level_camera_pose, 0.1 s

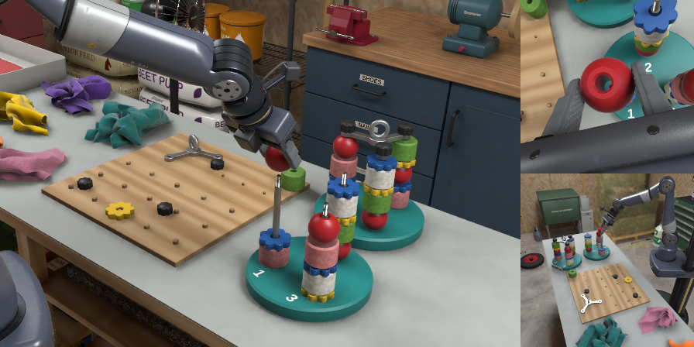R 50 478 1007, 38 80 46, 77 0 -64, 50. Base. Camera 719, 2 45 89, 100 -4 0
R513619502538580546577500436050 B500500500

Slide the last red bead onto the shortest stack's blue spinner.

R513621502538580546577500436040
